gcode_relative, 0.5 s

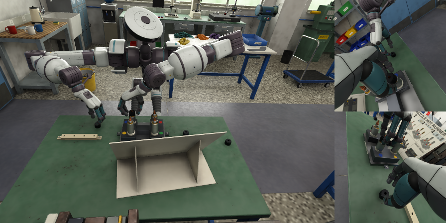R 587 -260 65, 0 0 -100, 64 77 0, 39, tips 21 29 153, 34 88 155, 9 88 154. L 605 -61 123, 0 1 -100, -3 100 1, 38, tips 21 -29 153, 34 -87 155, 9 -88 155. Base. Camera 1422 32 717, -81 9 -58, 7 100 6

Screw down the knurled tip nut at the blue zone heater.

T1 G91 G1 X0.0 Y0.0 Z0.0 A0.0 B0.0 C0.0 S39.0
T2 G91 G1 X-1.4 Y0.2 Z-0.2 A0.5 B0.2 C27.7 S38.3
